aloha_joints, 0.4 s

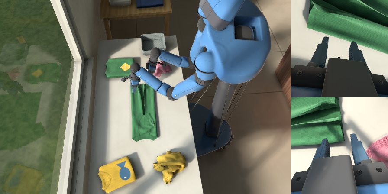R joints -15 3 122 9 -110 8, 453 -78 97, 21 22 -95, 22 -96 -17, 48. L joints -23 25 89 -8 -108 -136, 562 37 76, 14 8 -99, -40 92 1, 48. Torso joints 633. Base. Camera 217 1176 1676, 12 -55 -83, -99 -15 -5
[-0.409, 0.432, 1.551, -0.133, -1.881, -2.373, 0.51, -0.267, 0.058, 2.129, 0.164, -1.919, 0.144, 0.51, 0.633, 0.000, 0.000, 0.000]

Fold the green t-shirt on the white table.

[-0.463, 0.556, 1.311, -0.123, -1.869, -2.429, 0.51, -0.270, 0.095, 1.993, 0.215, -1.933, 0.151, 0.48, 0.633, 0.000, 0.000, 0.000]
